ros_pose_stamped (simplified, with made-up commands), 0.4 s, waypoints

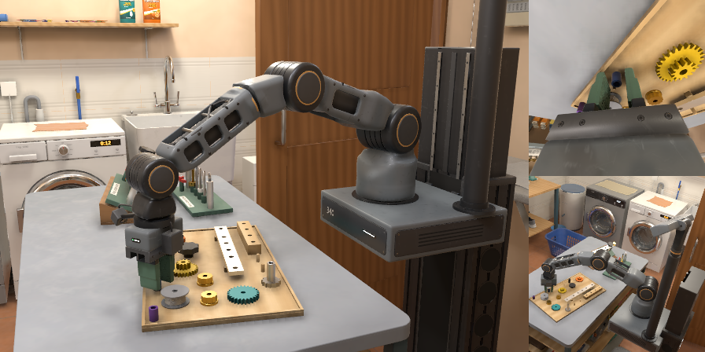R 645 160 31, 0 0 -100, -77 -64 0, 27. Base. Camera 804 1060 439, -36 -90 -24, -93 38 0
pose: {position: {x: 0.6451, y: 0.1600, z: 0.0311}, orientation: {x: 0.905, y: -0.426, z: 0.002, w: 0.001}}
gripper: {position: 0.0267}
base: {forward: 0.0000, left: 0.0000, turn_left: 0.000}

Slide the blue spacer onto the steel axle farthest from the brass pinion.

pose: {position: {x: 0.6452, y: 0.1602, z: 0.0309}, orientation: {x: 0.905, y: -0.426, z: 0.002, w: 0.000}}
gripper: {position: 0.0019}
